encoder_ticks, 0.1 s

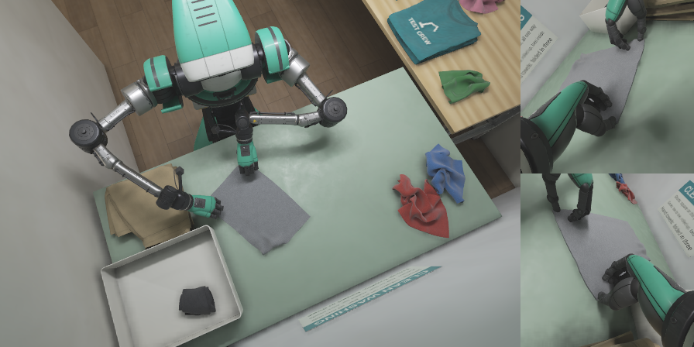R joints 122 66 -114 110 117 -46 -39, 512 -175 17, 1 4 -100, 36 93 4, 25, tips 15 27 124, 21 66 125, 4 68 125, -13 66 122, -28 68 110. L joints 90 33 -85 139 39 -98 89, 392 -7 17, 4 -2 -100, -98 19 -4, 21, tips 16 -31 123, 21 -66 124, 4 -67 125, -12 -66 122, -27 -68 109. Torso joints 135. Base. Camera 791 -33 1206, -28 6 -96, 29 96 -2
3439,2804,749,3297,3382,1524,1608,25,15,27,124,21,66,125,4,68,125,-13,66,122,-28,68,110,3077,2419,1079,3626,2493,936,3055,21,16,-31,123,21,-66,124,4,-67,125,-12,-66,122,-27,-68,109,135,0,0,2048

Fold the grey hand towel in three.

3434,2805,751,3296,3386,1530,1602,0,17,50,117,21,54,122,4,62,123,-13,62,122,-27,64,110,3076,2420,1077,3627,2486,938,3056,8,17,-44,119,21,-60,123,4,-63,124,-12,-63,122,-27,-65,109,135,0,0,2048
